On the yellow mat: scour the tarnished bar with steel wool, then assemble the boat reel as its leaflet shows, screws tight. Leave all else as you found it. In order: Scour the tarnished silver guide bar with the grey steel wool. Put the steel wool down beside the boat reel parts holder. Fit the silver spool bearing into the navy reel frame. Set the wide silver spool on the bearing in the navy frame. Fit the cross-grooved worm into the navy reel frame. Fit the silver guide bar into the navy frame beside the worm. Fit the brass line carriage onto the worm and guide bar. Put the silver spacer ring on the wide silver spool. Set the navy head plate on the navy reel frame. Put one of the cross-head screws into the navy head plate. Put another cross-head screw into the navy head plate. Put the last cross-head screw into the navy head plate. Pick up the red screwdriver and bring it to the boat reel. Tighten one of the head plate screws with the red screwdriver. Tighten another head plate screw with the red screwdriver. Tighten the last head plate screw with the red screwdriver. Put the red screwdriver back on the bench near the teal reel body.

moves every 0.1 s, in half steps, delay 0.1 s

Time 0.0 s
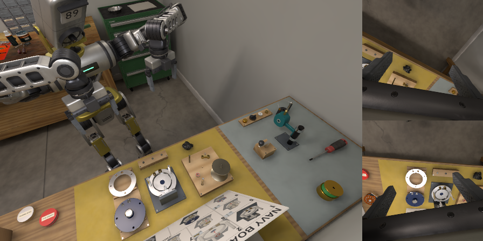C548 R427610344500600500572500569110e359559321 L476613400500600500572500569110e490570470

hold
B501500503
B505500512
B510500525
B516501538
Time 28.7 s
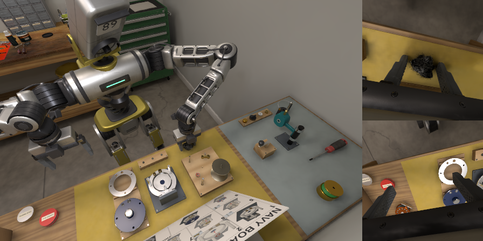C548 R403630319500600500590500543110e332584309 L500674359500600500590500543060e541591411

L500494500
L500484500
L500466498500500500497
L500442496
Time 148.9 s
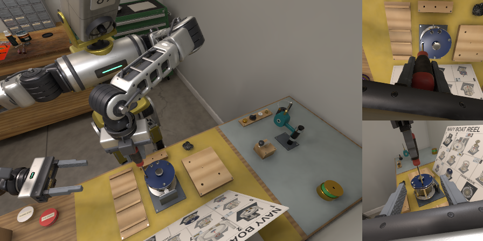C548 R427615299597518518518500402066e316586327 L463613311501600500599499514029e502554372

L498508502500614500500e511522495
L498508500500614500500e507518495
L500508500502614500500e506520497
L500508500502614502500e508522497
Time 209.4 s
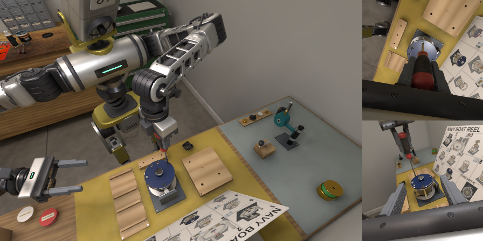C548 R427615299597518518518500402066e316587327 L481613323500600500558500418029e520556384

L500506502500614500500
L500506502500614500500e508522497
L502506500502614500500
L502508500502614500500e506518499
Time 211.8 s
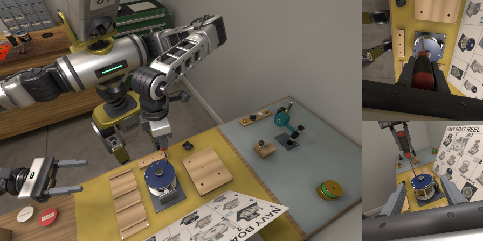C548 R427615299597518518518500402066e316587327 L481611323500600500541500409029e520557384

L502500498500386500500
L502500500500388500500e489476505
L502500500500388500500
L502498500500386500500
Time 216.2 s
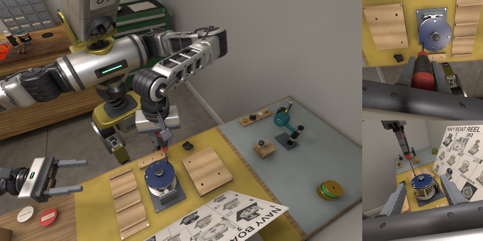C548 R427615299597518518518500402066e316586327 L481613324500600500401500484029e522564383

L500488500500428502500
L500494500500402500500e496482504
L500498498500388500500
L498498498500386500500
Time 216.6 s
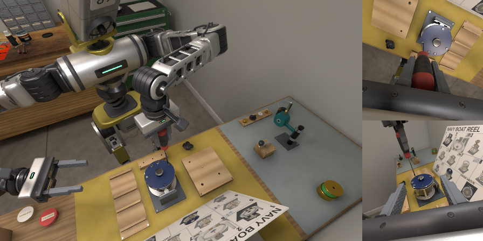C548 R427615299597518518518500402066e316587327 L481612324500600500426500433029e522562383

L498500498500386500500e494480503
L498500498500386500500
L500498498500386500500
L500500498500388500500e494480503
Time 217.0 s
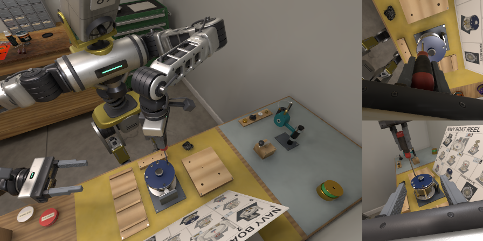C548 R427615299597518518518500402066e316587327 L481612323500600500501500400029e521558384

L502500498500388500500
L500500500500386500500e489476505
L502500500500386500500
L502498498500386500500
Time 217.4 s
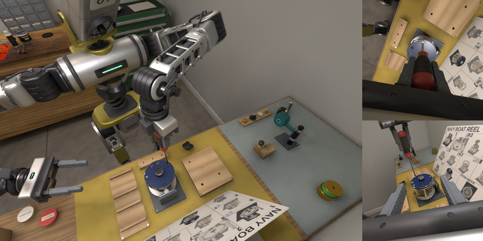C548 R427615299597518518518500402066e316586327 L481612323500600500574500433029e519554385

L502498498500386500500e488476503
L502500500500386500500
L502500500500386500500e485474505
L502500500500386500500
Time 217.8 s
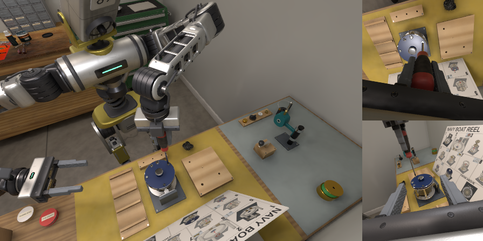C548 R427615299597517518518500402066e316587327 L482612323500600500599500510029e517549386

L502498500500388500500e483472504
L502500502500388500500
L500500502500386500500
L500500502500386500500e477472506
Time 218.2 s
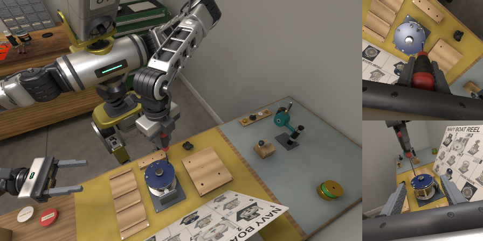C548 R427615299597517518518500402066e316586327 L482612323500600500559500580029e514544387

L500498502500386500500
L500498502500392500500
L500508502500416500500
L500514502500452500500e500502498
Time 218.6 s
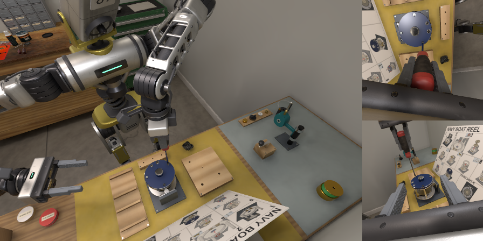C548 R427615299597518518518500402066e316586327 L482612324500600500484500599029e509539388

L500512500500518500500e515520495
L500508498500578500500e523528494
L500506498500606500500e525532492
L500508498500612500500
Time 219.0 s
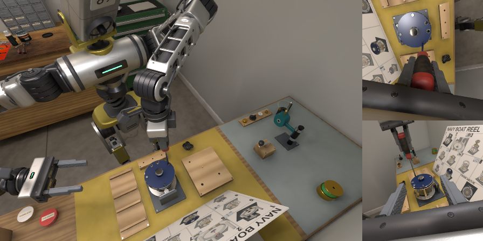C548 R427615299597518518518500402066e316587327 L482613323500600500507500600029e511541387

L500508498500614500500e521530494
L502506498500614502500e519528494
L500508498500614502500
L500508498500614500500
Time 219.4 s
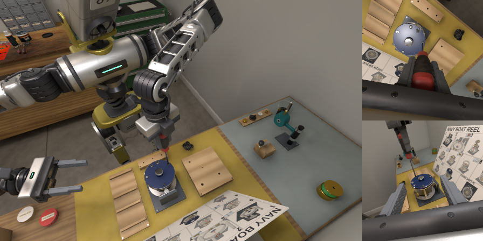C548 R427615299597517518518500402066e316586327 L482613323500600500577500564029e515547386

L498508498500616500500e511526493
L500506498500616500500e511522495
L500508500500614500500
L500508500500614502500e513526495
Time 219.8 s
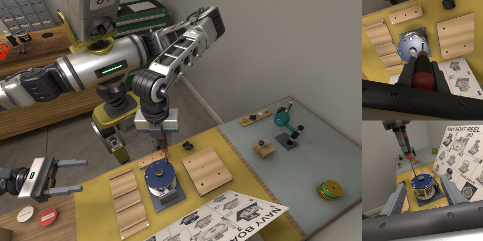C548 R427615299597518518518500402066e316587327 L481613323500600500599500486029e518552385

L500508500500614500500e508520497
L498506500500614500500e509522495
L500508500500614500500
L500508500500614502500
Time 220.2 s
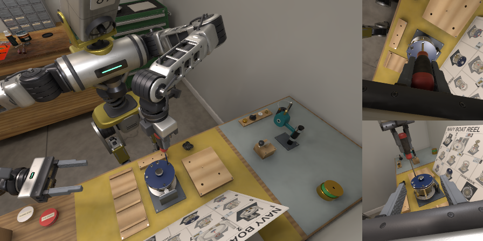C548 R427615299597517518518500402066e316586327 L481613323501600500558500418029e520556384

L500506502500614502500e508522499
L500506502500614500500
L500508502500614500500e506518499
L502508500500614502500e506510501
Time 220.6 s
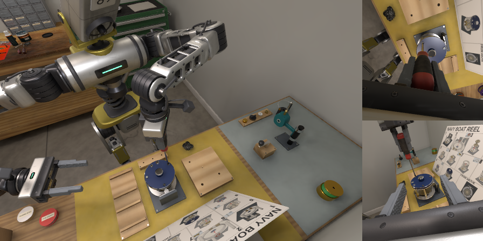C548 R427615299597518518518500402066e316587327 L481613324501600500480500402029e521561384

L502508500502614502500e504508500
L502508500502614502500e506514501
L502508500500616500500e506518499
L502508502500608500500e506522497
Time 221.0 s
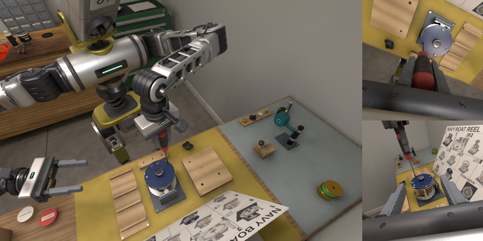C548 R427615299597518518518500402066e316587327 L481613324500600500415500448029e522562383

L502506500500568502500e504518496
L502506500500526502500
hold
L500506500500502500500
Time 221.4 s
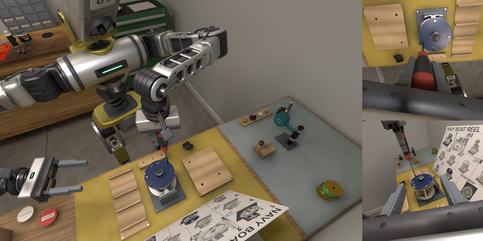C548 R427615299597518518518500402066e316587327 L481613324500600500401500486029e523565383

L500506498502500500500
L500498498502482500500
L500490500500460500500
L500488500500428500500e497480506
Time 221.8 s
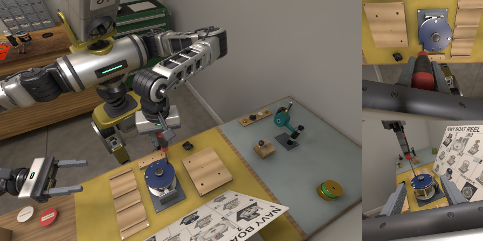C548 R427615299597518518518500402066e316587327 L481613324500600500403500476029e522565383

L498492500500402500500e495478506
L498498500500390500500e494478503
L498500498500388500500
L498500498500386500500
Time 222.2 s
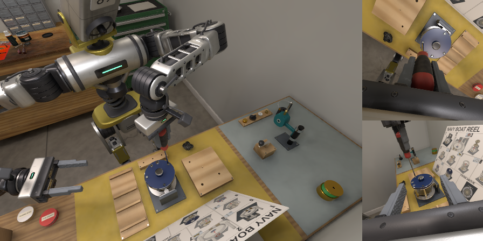C548 R427615299597518518518500402066e316587327 L481612324500600500441500419029e521561384

L500500498500386500500e494482503
L500500498500386500500
L500498498500386498500
L500500498500386500500e492478503
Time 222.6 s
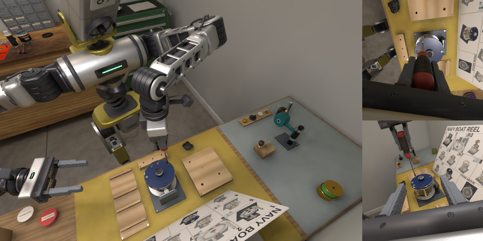C548 R427615299597518518518500402066e316587327 L481612323500600500521500402029e520557384

L502500498498386500500
L502500500500386500500e489476505
L502500500500388500500
L500498498500388500500e487476505
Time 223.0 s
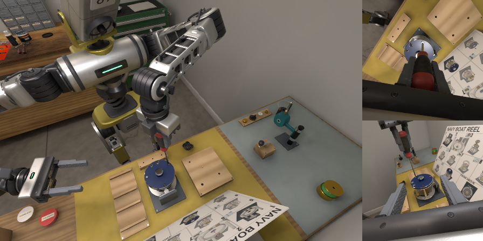C548 R427615299597518518518500402066e316586327 L481612323500600500587500450029e518553385

L502498500500386500500
L502498500500386500500e485474505
L502500500500386500500
L502500500500386500500e483472506
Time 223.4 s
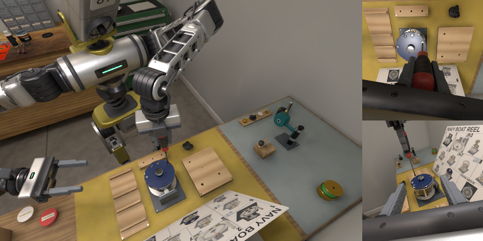C548 R427615299597518518518500402066e316586327 L482612323500600500595500530029e516548386

L502500502500386500500
L502498502500388500500
L500500502500388500500e477472506
L500500502500386500500
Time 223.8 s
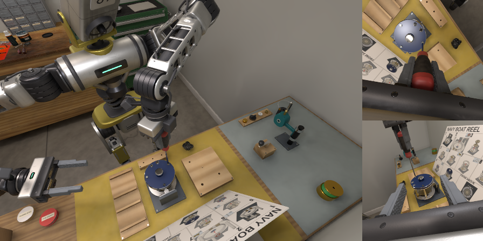C548 R427615299597518518518500402066e316586327 L482612323500600500542500591029e512542387

L500500502500390498500
L500506502500416498500e494496501
L500514500500452500500
L500514500500516500500
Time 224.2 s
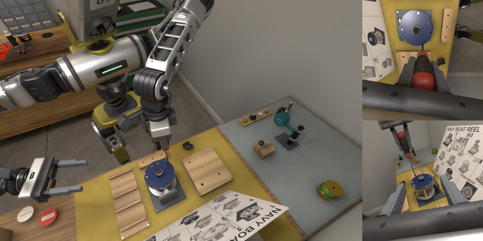C548 R427615299597518518518500402066e316587327 L482613324500600500474500597029e508538388

L500508500500576500500
L502506498500606500500e525526494
L502508498500610502500
L500508498500610500500
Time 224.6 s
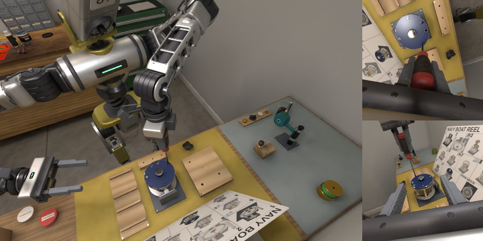C548 R427615299597517518518500402066e316586327 L482613323500600500526500597029e512542387

L500506498500612500500e517528494
L500508498500612500500
L500508498500612500500e515526495
L500508498500612500500e513524495
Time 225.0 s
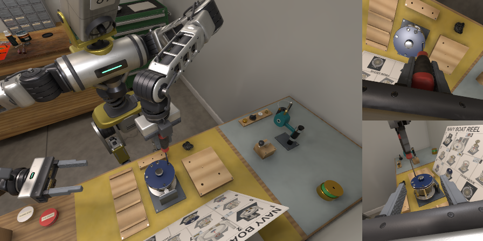C548 R427615299597518518518500402066e316586327 L482613323500600500587500549029e516548386

L500508498500612500500e513526495
L500508500500612500500e513526495
L500506500500612500500e513526495
L500506500500612500500
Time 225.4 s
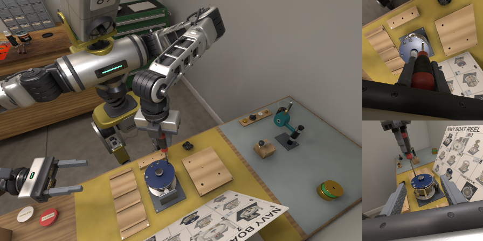C548 R427615299597518518518500402066e316587327 L481613323500600500596500472029e518552385

L500506500500612500500e511524495
L500506500500612500500
L500506500500606500500e508520497
L500506500500572500500
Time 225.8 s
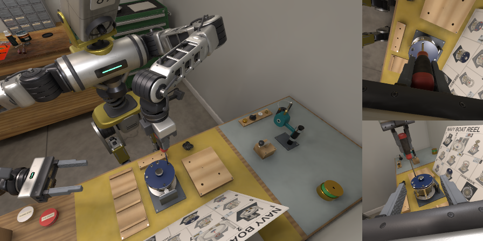C548 R427615299597517518518500402066e316586327 L481613323500600500548500412029e520557384

hold
hold
hold
L500506500500544500500
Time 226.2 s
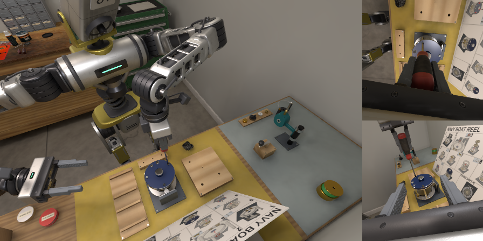C548 R427615299597518518518500402066e316586327 L481613323500600500530500405029e520558384

L500506500500580500500e506516499
L500506502500596502500
L500506502500592502500e506514501
L500506502500562500500
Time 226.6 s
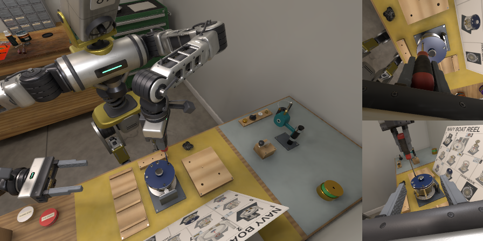C548 R427615299597518518518500402066e316586327 L481613324500600500481500402029e521560383

L500506500500528500500
hold
hold
L500506500500530500500
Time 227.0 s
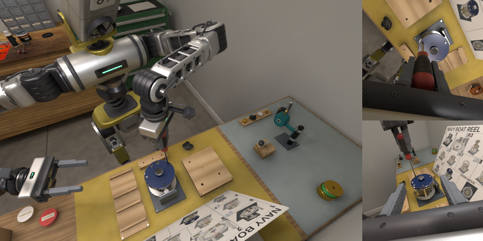C548 R427615299597518518518500402066e316587327 L481613324500600500465500406029e521561383

L500506500500548500500
L500506500500538500500
hold
hold
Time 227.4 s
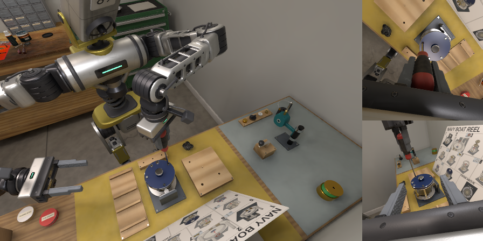C548 R427615299597518518518500402066e316587327 L481613324500600500448500414029e522562383

L500496500500498500500
L500486500500486502500
L502478504498476504500
L505476507495466506500e512484521
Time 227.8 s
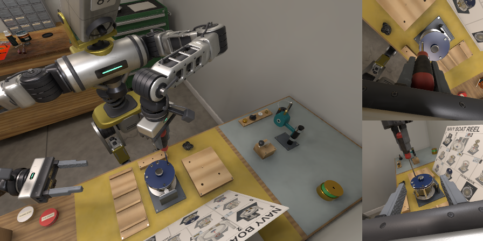C548 R427615299597518518518500402066e316587327 L481612324499600500454499411029e522562383

L505478509493450511500e519486530
L503476508492434517500e523488534
L495482508492428521500e523494534
L488490503494426523500e519496530
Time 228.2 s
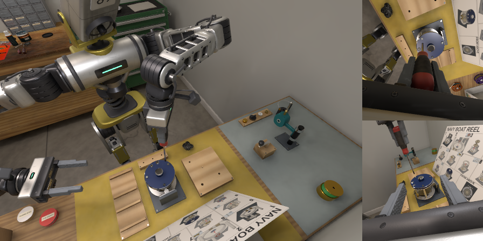C548 R427615299597518518518500402066e316586327 L482607325491599493493492401029e525559389

L484498502497424526500
R502500500 L482500500499424526500
R509498507498496504500 L482504502501426528500
R519498514495490510496 L482504502503428530500e516502526
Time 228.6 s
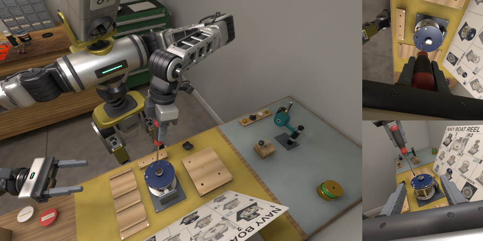C548 R428615299597518518518500402066e316587327 L478606326480596482548494412029e529559395

R532496523492484517500 L482506500505428533500e516502526
R543494530490480523495 L482506500507428535500e516504526
R549492533489478525500 L480508500508430537500e514508523
R549492533487476525497 L482508500510432539500e514508523
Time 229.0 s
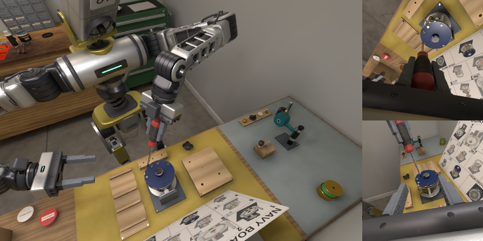C548 R435614305591532528531497405059e320585321 L474608326469591472585513449029e532560400

R547492533487476527500 L482510500514434542500e512508521
R547492533487478527500 L480510500516434544500
R547492533487478525500 L480512500518436544500
R547490533487476525495 L478512500518438544500
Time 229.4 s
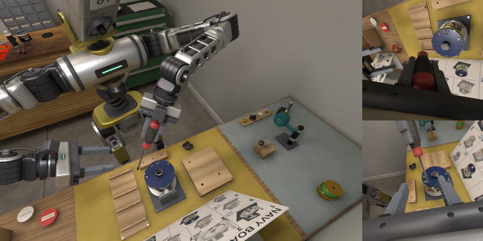C548 R445612312577551539547496412056e331584308 L470610326458583463590544496029e535562405

R545490531489476525500 L478514500519440546500
R543492528489478525500 L480512500519446546500e507504515
R534494523490484519500 L484510500518458538500
R522496516493488513500 L488506501513470527500
